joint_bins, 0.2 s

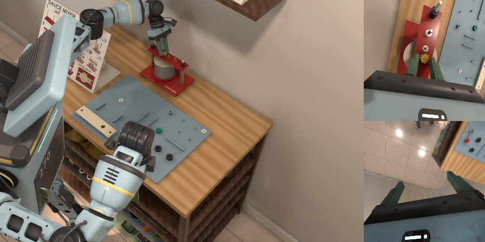R joints 110 25 -69 94 -76 115 -106, 417 -112 398, 0 1 -100, 0 100 1, 110. L joints 84 84 -85 44 123 -82 107, 345 731 157, 30 -33 -90, -50 -85 15, 27. Torso joints 513. Base. Camera 581 -732 1450, -5 63 -77, 99 15 5

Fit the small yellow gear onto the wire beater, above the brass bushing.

128 128 128 128 128 128 128 255 128 128 128 128 128 128 128 70 128 128 128 128
